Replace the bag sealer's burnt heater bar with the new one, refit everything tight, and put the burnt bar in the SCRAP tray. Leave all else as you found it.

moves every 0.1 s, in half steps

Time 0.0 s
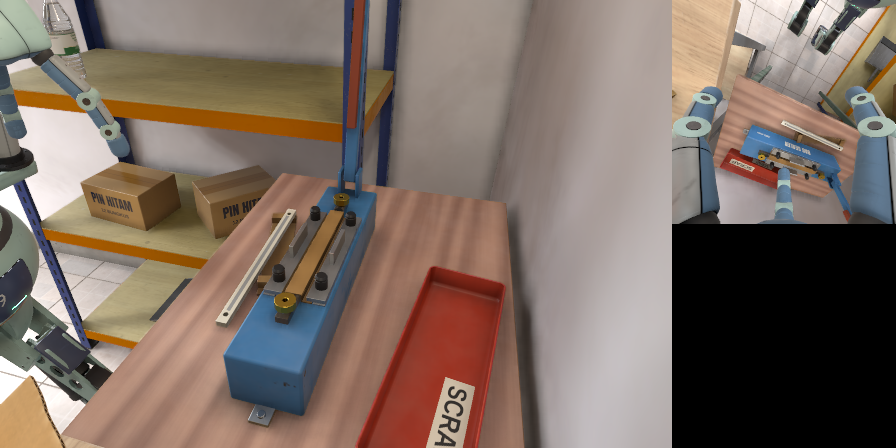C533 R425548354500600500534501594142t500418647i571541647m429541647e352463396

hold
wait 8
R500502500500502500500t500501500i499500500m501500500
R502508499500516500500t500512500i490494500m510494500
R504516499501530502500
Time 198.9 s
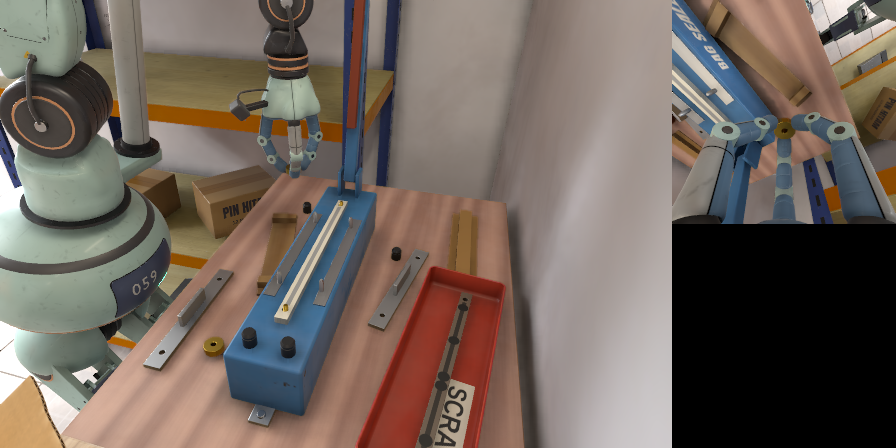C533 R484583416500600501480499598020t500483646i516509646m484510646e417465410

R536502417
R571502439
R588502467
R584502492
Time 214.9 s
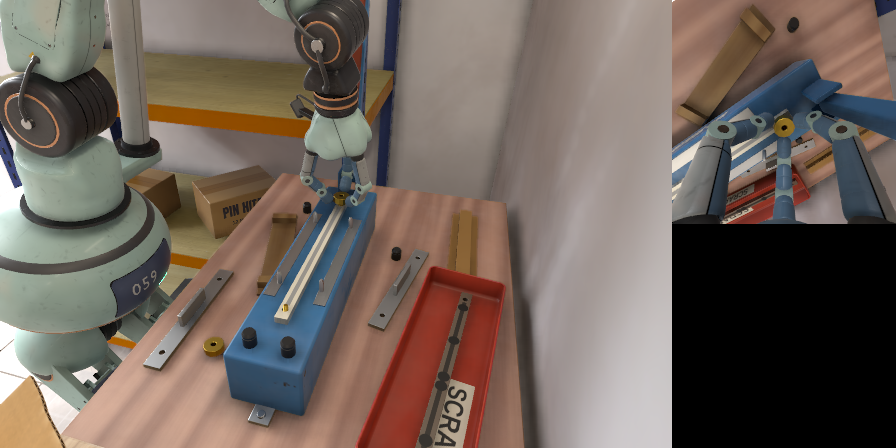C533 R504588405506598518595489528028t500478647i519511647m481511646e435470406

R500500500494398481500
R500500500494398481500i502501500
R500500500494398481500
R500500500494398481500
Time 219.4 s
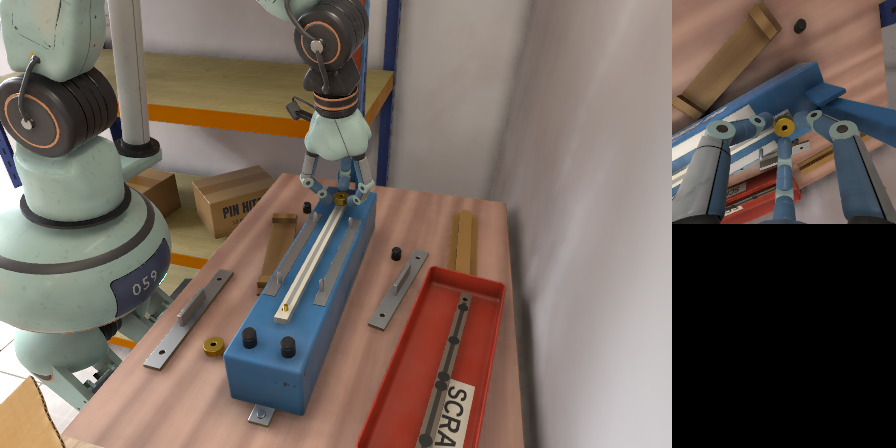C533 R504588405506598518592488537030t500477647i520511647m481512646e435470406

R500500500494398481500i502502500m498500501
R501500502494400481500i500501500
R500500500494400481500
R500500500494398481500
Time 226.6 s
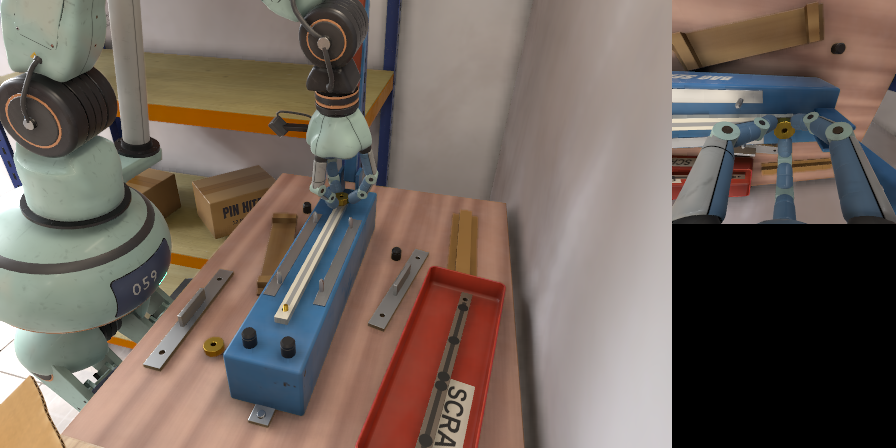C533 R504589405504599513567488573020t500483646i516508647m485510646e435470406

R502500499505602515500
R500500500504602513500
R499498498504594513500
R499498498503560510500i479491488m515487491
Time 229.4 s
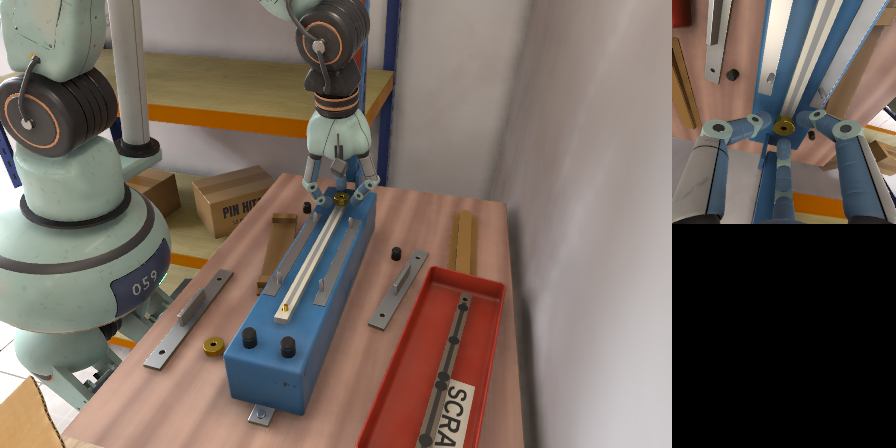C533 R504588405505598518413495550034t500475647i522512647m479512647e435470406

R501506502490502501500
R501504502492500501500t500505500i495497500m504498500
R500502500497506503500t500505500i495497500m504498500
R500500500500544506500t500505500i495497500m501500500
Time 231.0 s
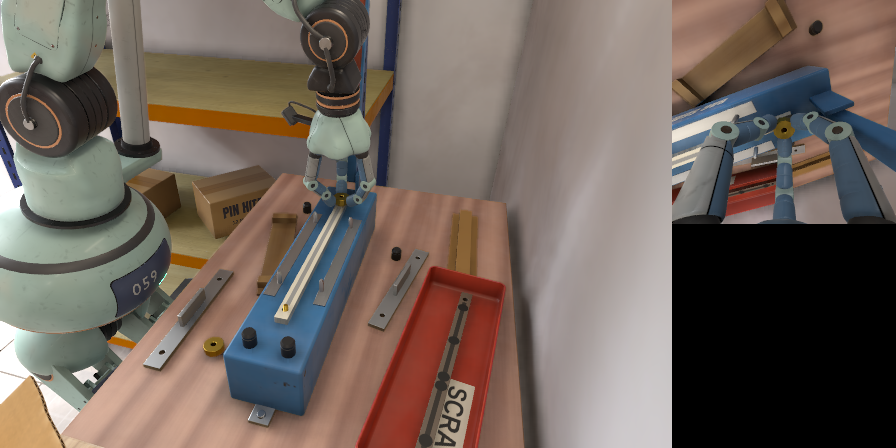C533 R504589405504599513594492533020t500482646i516508647m485510645e436471406

R499500498504594513500
R499498498503560510500i479492488m515488491
hold
hold
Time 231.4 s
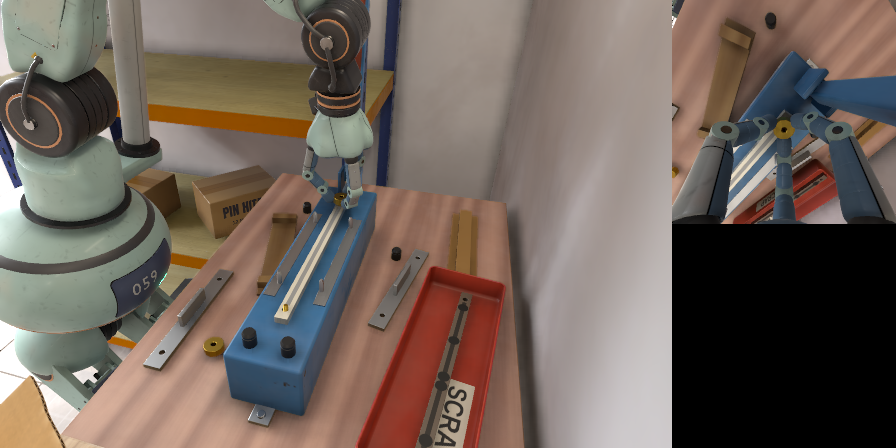C533 R504589405504599513599498488020t500482646i516508647m485509645e436471406

hold
R499496498506500498500t500507497i489495495m508494497
R499494498511492494500t500499500i500499500m501500500
R499496498507456489500t500498500i502501500m499501500
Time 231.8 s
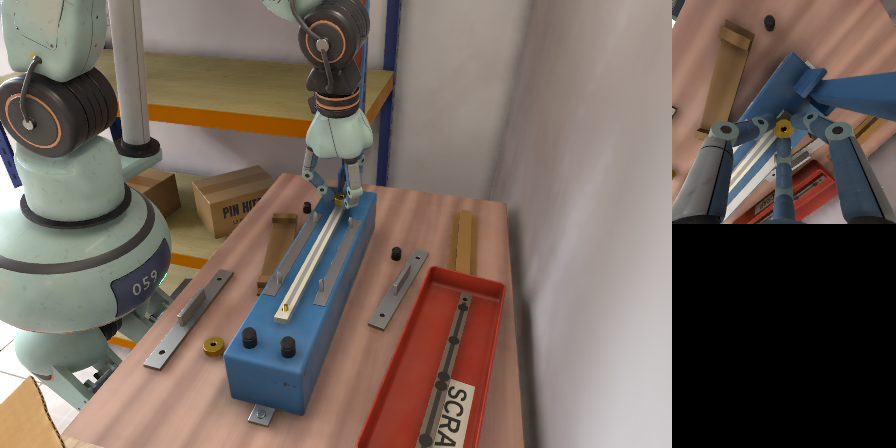C533 R504589405505599515599497488021t500481646i516508647m484509646e435470406

R499498498499420485500t500497500i504502500m497502500
R500500500494402483500t500495500i506504500m495503500
R500500500494398481500i505503499m494504500
R500500500494398481500i503502500m497502501
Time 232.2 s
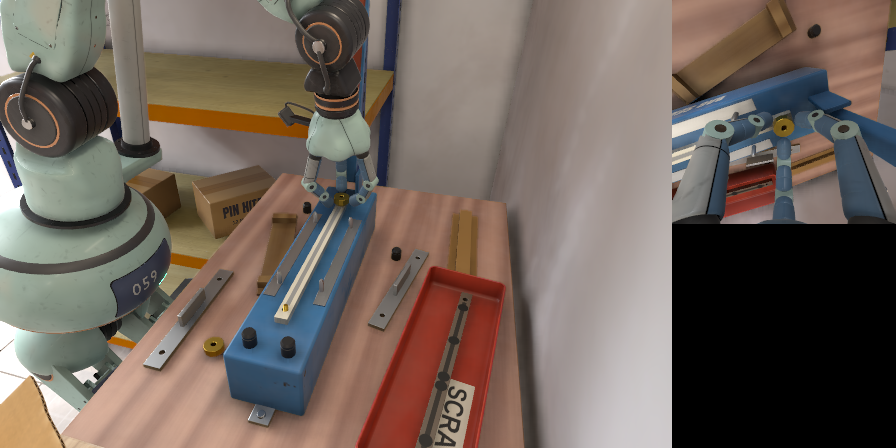C533 R504589405505598518583486554032t500476647i521512647m479512646e435470406

R500500500494398481500i501501500
R500500500494398481500
R500500500494400481500
R500500500494398481500
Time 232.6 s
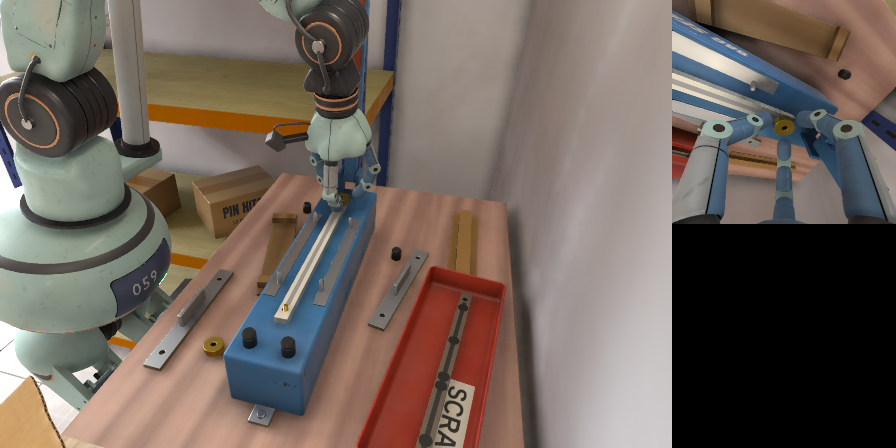C533 R504589405506598518520482596035t500475647i522513647m478513647e435470406

R498500501494398483500
R500500500494400483500
R500500500496400480500
R500500500496398480500
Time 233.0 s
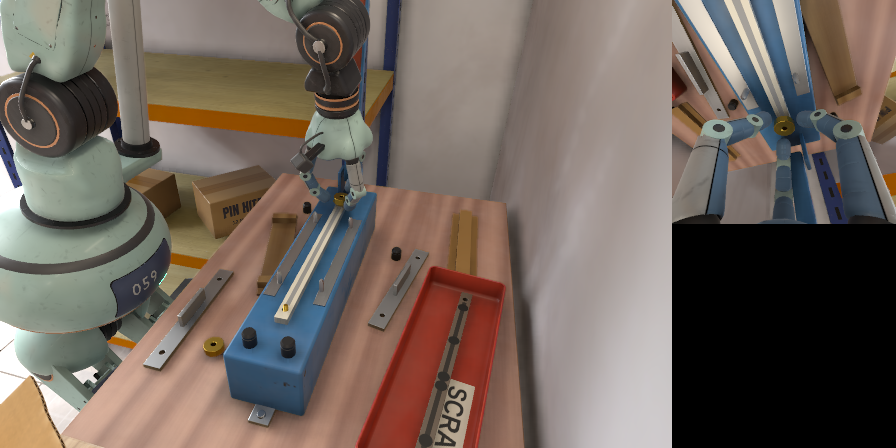C533 R504589405505598518446488583034t500475647i522513647m479511646e435470406

R501500502494404481500
R501500502496440489500
hold
hold
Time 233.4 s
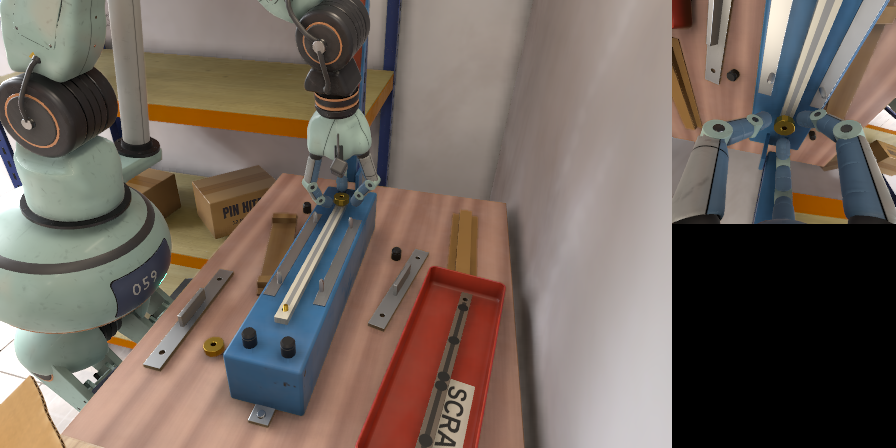C533 R504589405505598518414495550033t500475647i522513647m479511646e435470406

Rm499502500
Rt500505500i495497500m504499500
R500504500494500502500
R500506500488500502500t500505500i495497500m504498500
Rt500505500i495497500m504498500
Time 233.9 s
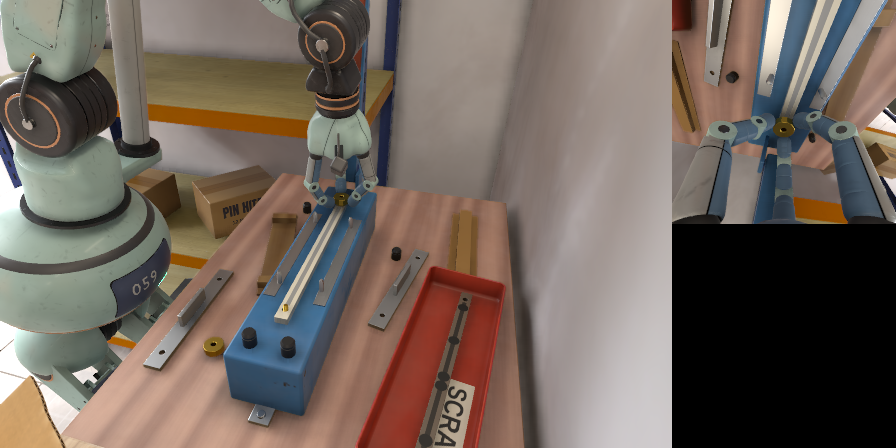C533 R504589405504599514414497551025t500480647i518510647m482510647e436471406

R500502500499506503500t500505500i495497500m499500500
R500502500502542506500t500502499i496498498m503498498
R500502500504582511500t500508496i490494494m511493494
R501500502504600513500t500513493i484491490m518489490
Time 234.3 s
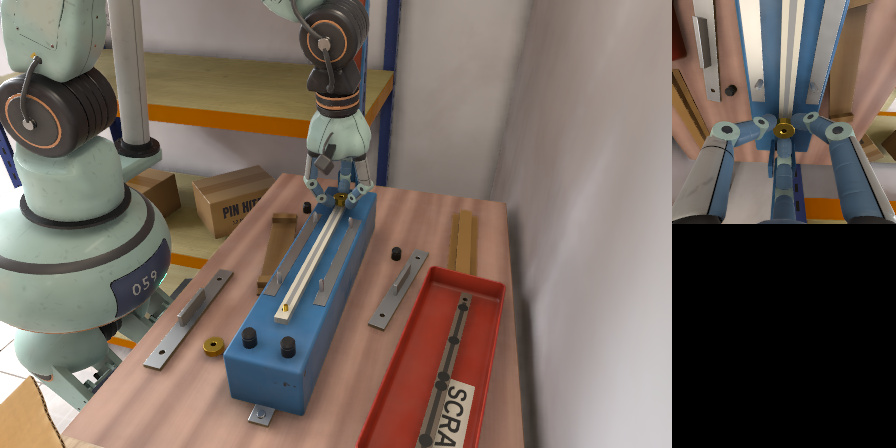C533 R504590405504599513434493574021t500482647i516508647m483510646e436471406

R500500500504602513500t500514493i482491490m519488490
R500500500504602513500t500514493i481491489m518488490
R500500500505602515500
R500498500505602515500i480492489
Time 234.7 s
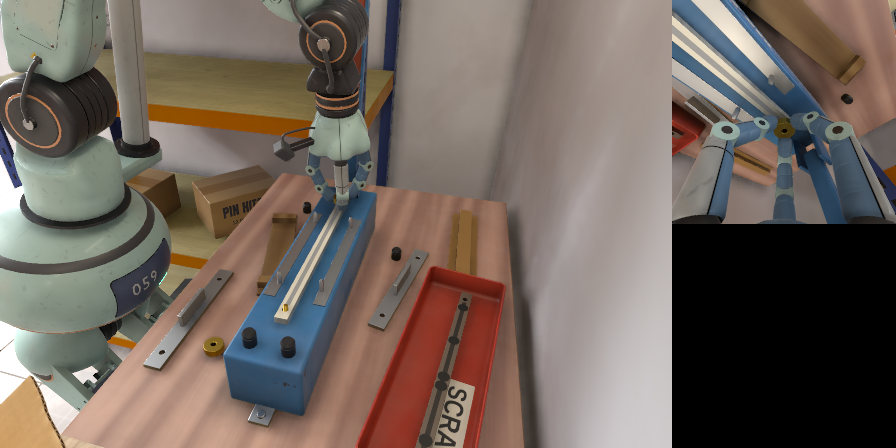C533 R504590405504599513505487599020t500483646i516508646m484510646e436471406

R500498500505602515500
R500500500504602513500
R502500499504602513500
R502498499505604515500
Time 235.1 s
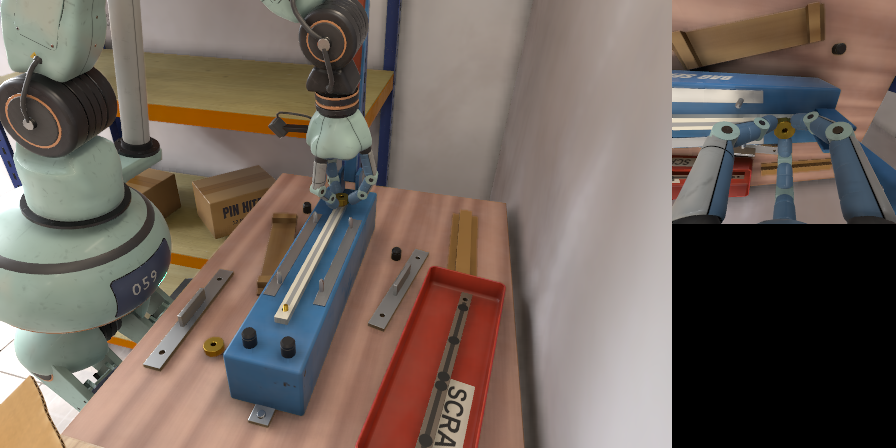C533 R504590405504599513566488574020t500483646i516508647m485510646e436471406

R502498499505604515500
R500500500504602513500
R499500498504596513500
R499500498503560510500i479492488m515488491
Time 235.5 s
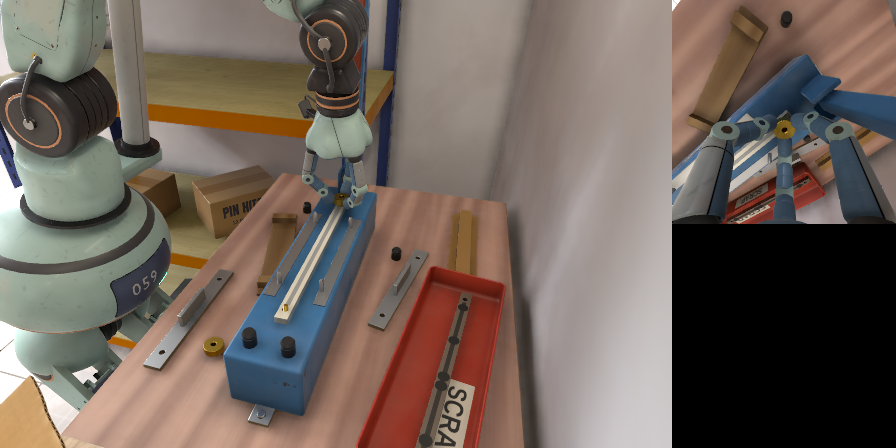C533 R504590405504599513600496498020t500483646i516508647m485510645e436471406

R501500497501522504500
hold
hold
R499496498506498498500t500511495i483494491m511491494
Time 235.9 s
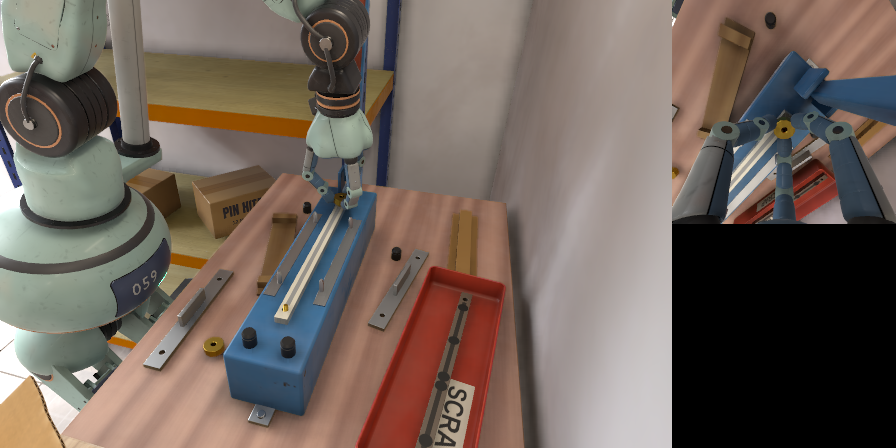C533 R504590405504599513599498488020t500483646i516508647m485509645e436471406

R499494498511492494500t500504498i494498497m504497498
R499496498507456489500t500499500i501500500m499501500
R499498498499418485500t500497500i504501500m498502500
R500498500494402483500t500495500i505502500m497503500
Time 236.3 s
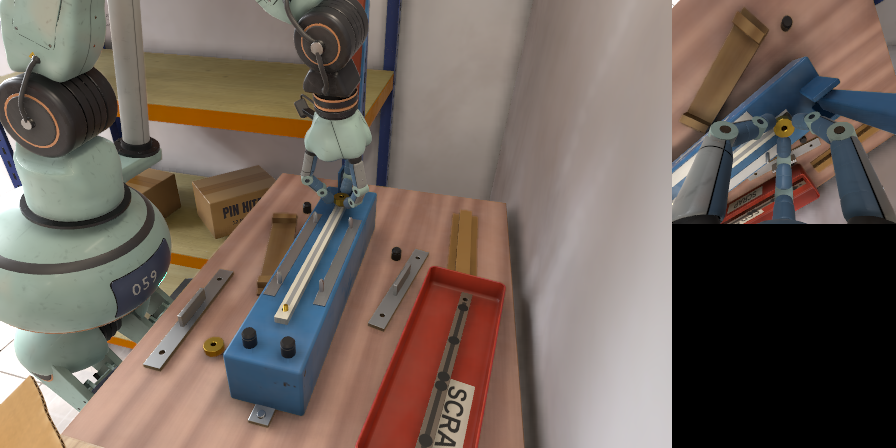C533 R504589405506598518598491520024t500480647i517510647m483510646e435470406

R500500500494400481500t500495500i506503500m495503500
R500500500494400481500i503503500m496502501
R500500500494400481500
R500500500494398481500
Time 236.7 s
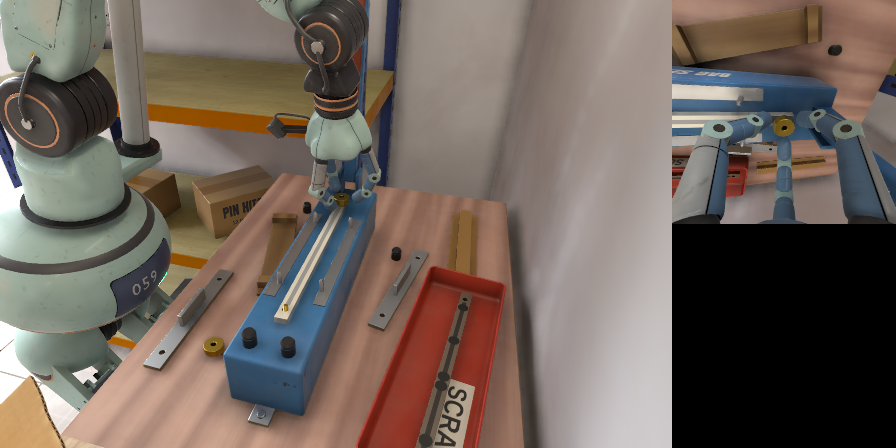C533 R504589405506598518556482581034t500475647i522512647m479513646e435470406

R500500500494398481500
R500500500494398481500
R500500500494398481500
R500500500494398481500
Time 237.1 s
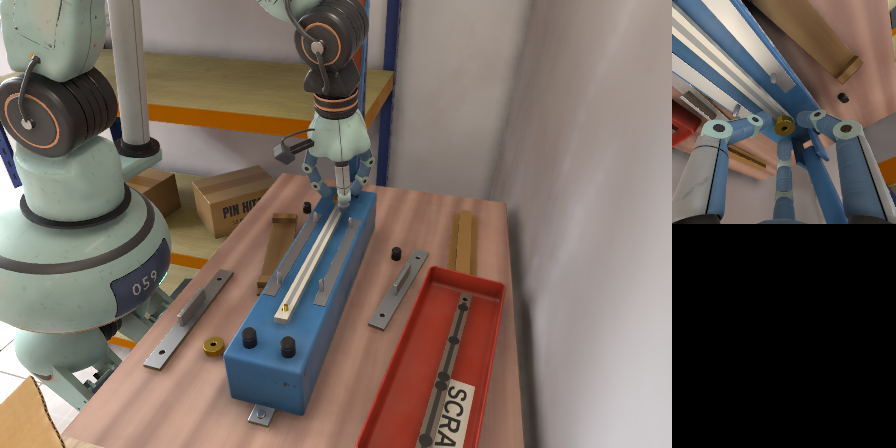C533 R504589405506598518491483598034t500475647i522513647m478513647e435470406

R500500500494398481500
R500500500494400483500
R500500500494406483500
R500500500496440489500
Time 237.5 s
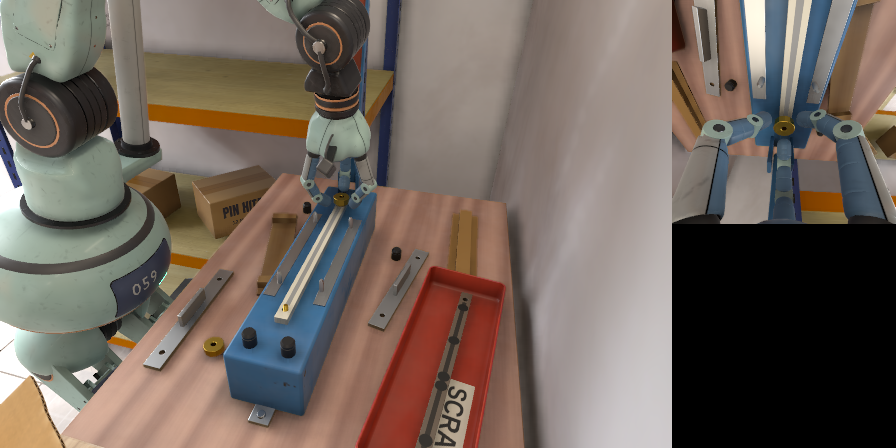C533 R504589405505598518419494558034t500475647i522513647m479512647e435470406

hold
hold
R501500502500500500500
R501502502t500505500i495497500m504498500
R499504503494500502500
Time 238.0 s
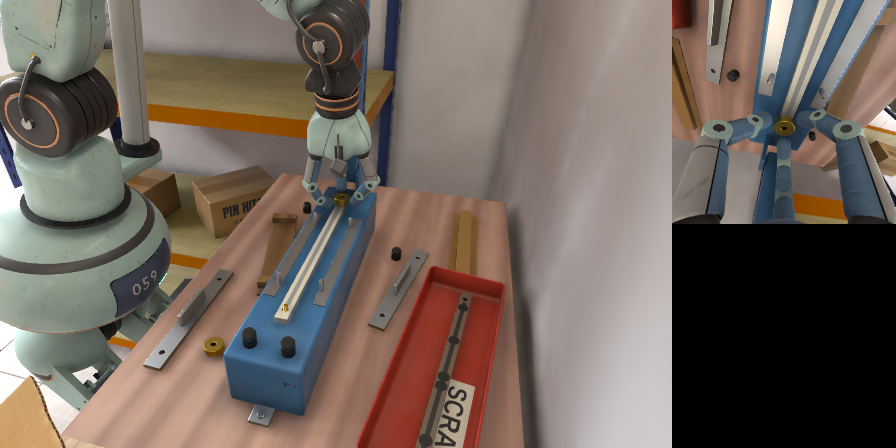C533 R504589405505598518414495550031t500476647i521512647m480511646e435470406

R499506503490500503500t500505500i495497500m504498500
R501504502492500502500t500505500i495497500m504498500
R502502499496508501500t500500499i495497500m504498500
R500500500502544506500t500503499i496498498m504498498
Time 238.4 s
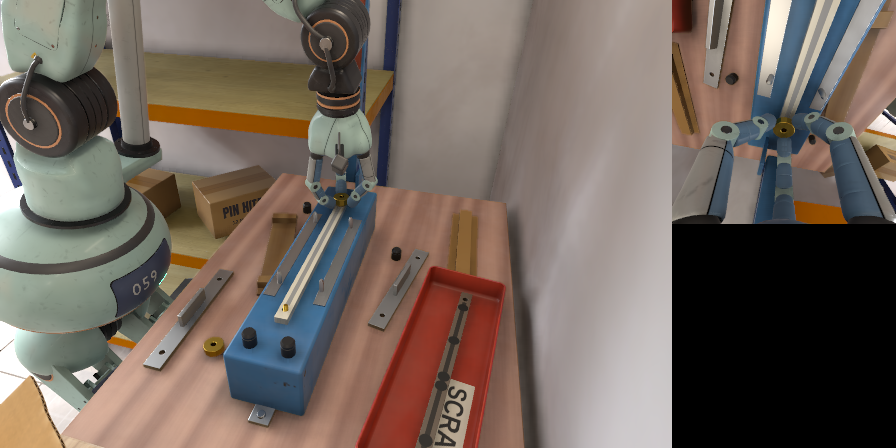C533 R504590405504599513415497552023t500481647i516510648m483510647e436471406

R500500500504580511500t500508496i489494494m511493494
R500502500504598513500t500514493i483491489m517489489
R500500500504602513500t500515493i481490488m519488488
R500500500504602513500m518488489
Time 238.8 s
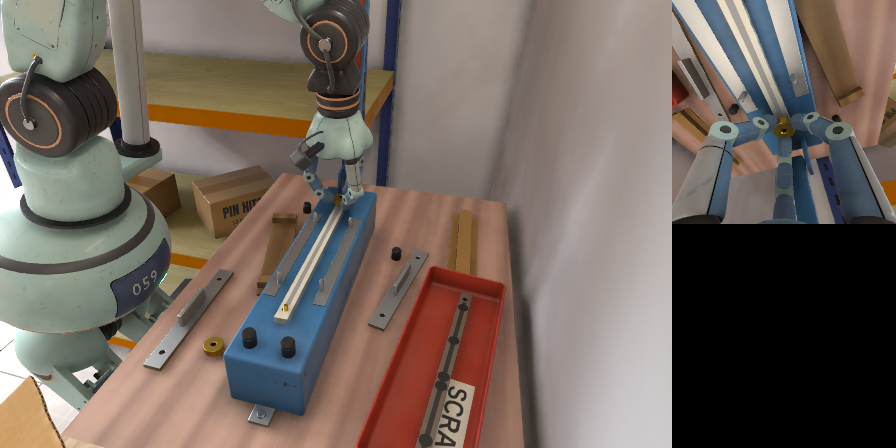C533 R504590405504599513466489594020t500482646i515508646m485510646e436471406

R500500500504602513500
R500498500505602515500i481491489m517487489
R500498500505602515500t500513494
R500500500505604515500
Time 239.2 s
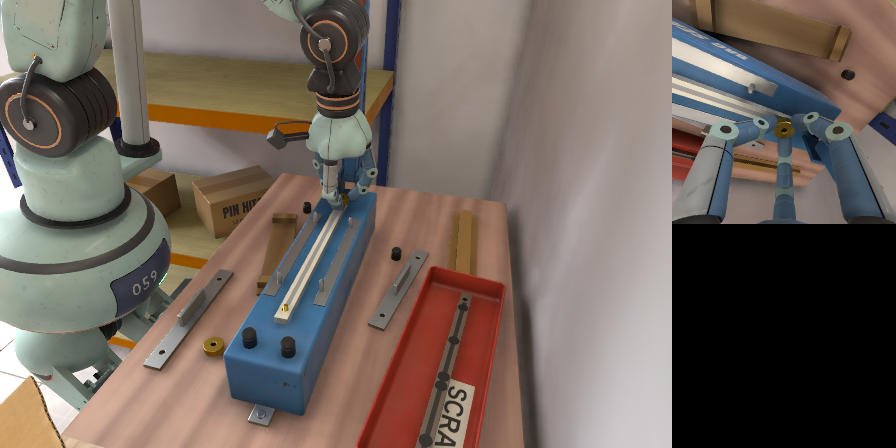C533 R504590405504599513533486594020t500483646i515508646m485510646e436471406

R500500500504604513500
R499500498504604513500
R499498498504602513500
R499498498505602515500
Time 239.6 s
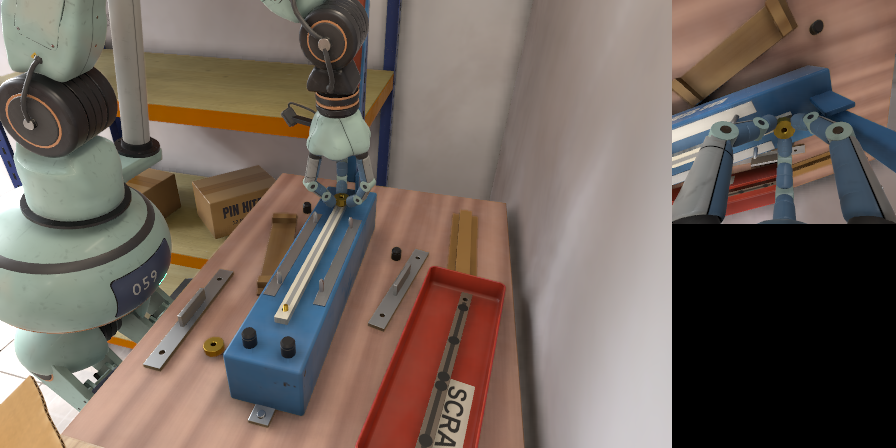C533 R504590405504599512594492534020t500482646i516508647m485510645e436471407

R499500498504596513500
R499500498502560508500i479491488m516487490
hold
Ri479492488m515488491
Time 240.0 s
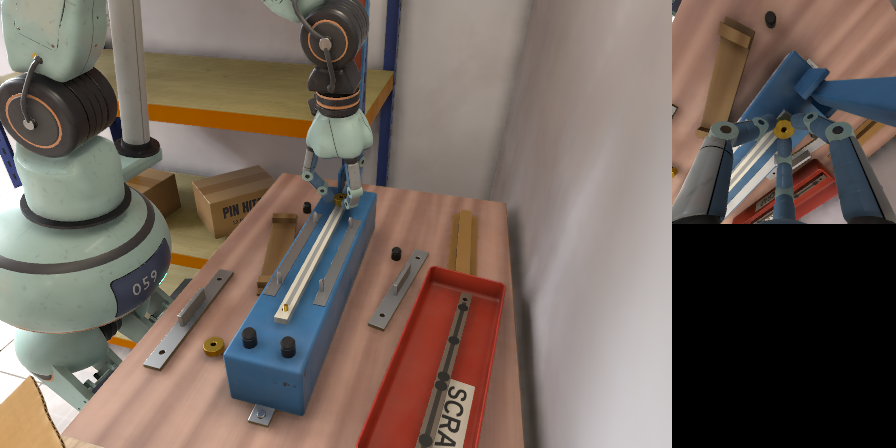C533 R504590405504599512599497488020t500482646i516508647m486509645e436471406

hold
R499498498503500501500t500511496i484494492m511491494
R499496498508500499500t500504499i494498498m504497499
R499496498511492496500t500499500i501500500m499501500
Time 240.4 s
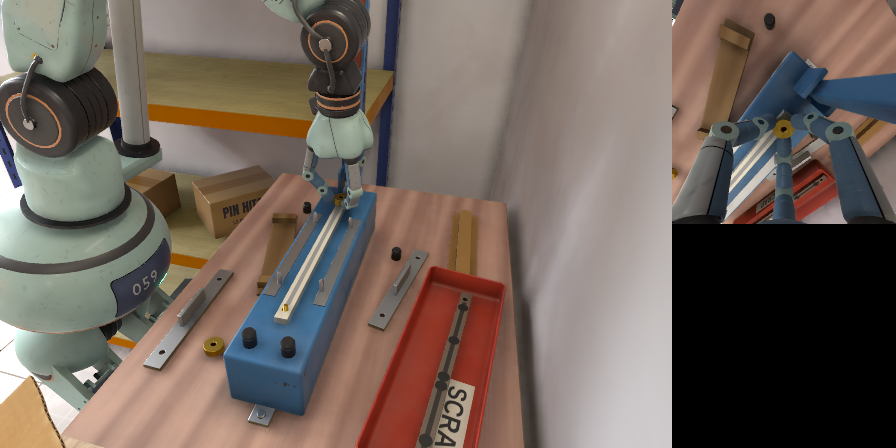C533 R504590405504599514599498488020t500481647i516508647m485509645e436471406

R497496499505456490500t500497499i503501500m498502500
R499498498497418484500t500496499i504502499m496502499
R500500500494402481500
R500500500496400480500i504502500m498501500
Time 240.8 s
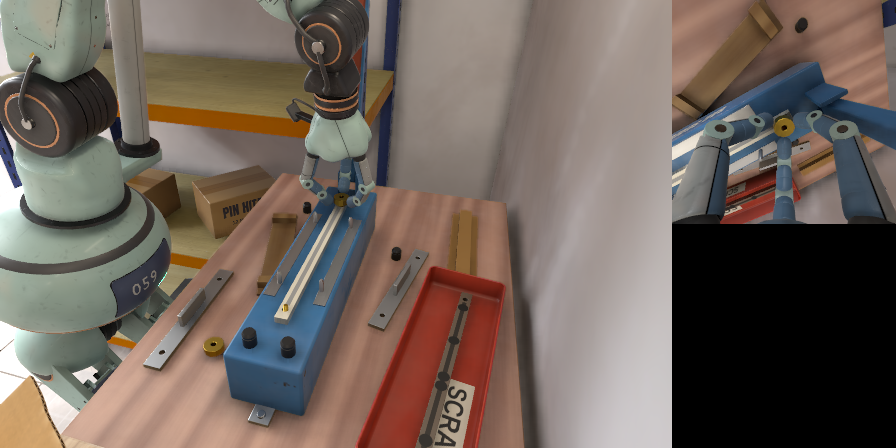C533 R504589405506598518595489529027t500478646i519510646m482511645e435470406

R500500500494398483500t500499500m498501501
R500500500494398481500t500499500
R501500502494400481500t500499501i500501500m498501501
R500500500494398481500i500501500
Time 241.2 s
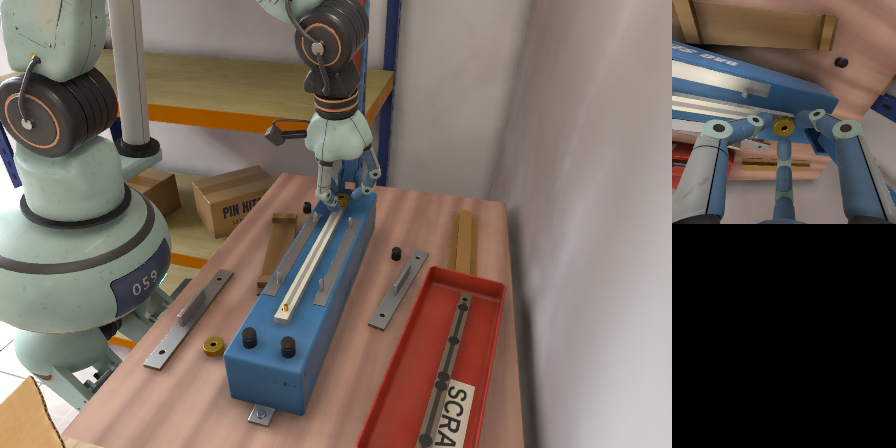C533 R504589405506598518547482586032t500476646i522512647m480512646e435470406

R500500500494398481500
R500500500494398481500
R500500500494400481500
R500500500496400480500
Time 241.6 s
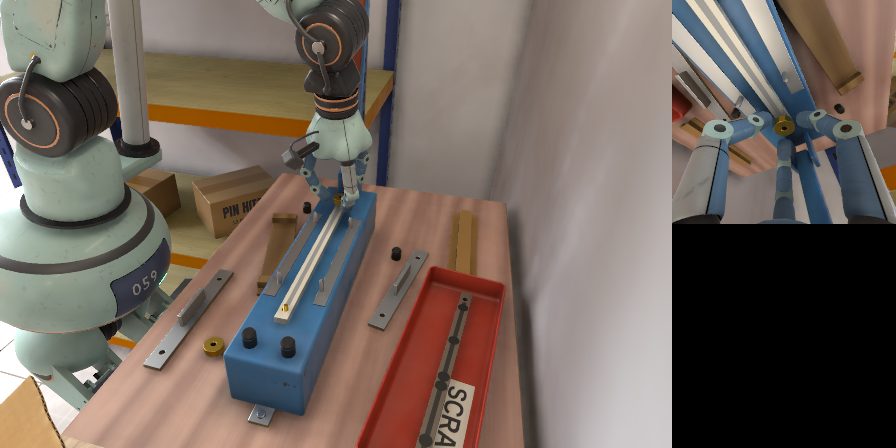C533 R504589405505598518471485595033t500476647i522512647m479513646e435470406

R500500500496398480500t500499500
R498500501494404483500
R500500500496442489500
R500500500499480496500
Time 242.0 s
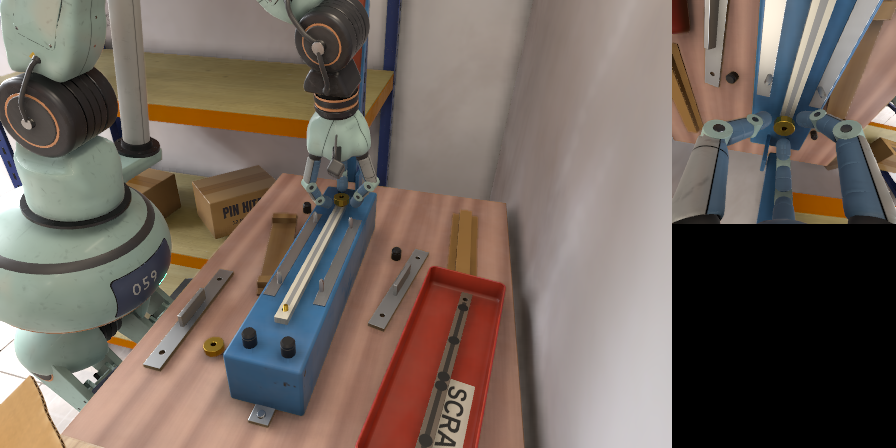C533 R504589405506598518414495551033t500475647i522512647m479511646e435470406

hold
Rm499502501
R501500502498500501500t500506500i496498500m503499501
R501504502494500502500
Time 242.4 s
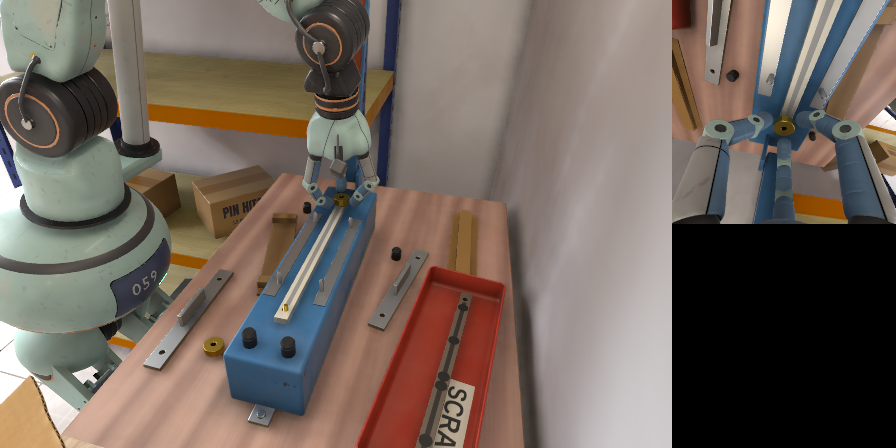C533 R504589405505598517414495550029t500478647i520512647m481511647e435470406

R501506502490500503500t500506500i496498500m504498500
R501504502492500502500t500506500i495497500m505497500
R500500500496506501500t500501500m505497500
R500500500502542506500t500502499i499500499m501499499
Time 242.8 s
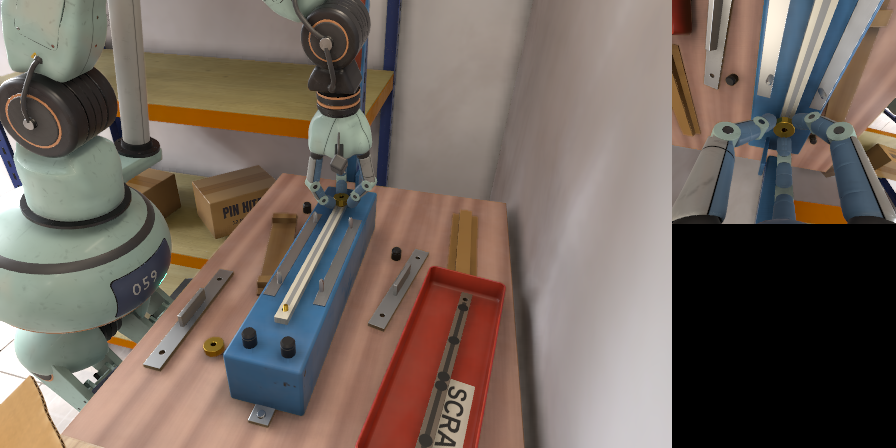C533 R504589405504599513417496556023t500481648i517509647m483510648e436471406

R500502500504582511500t500509496i491495495m510494494
R500502500504598513500t500517492i482490489m518488488
R500500500502602514500t500521489i476487485m524484484
R500498500502602514500
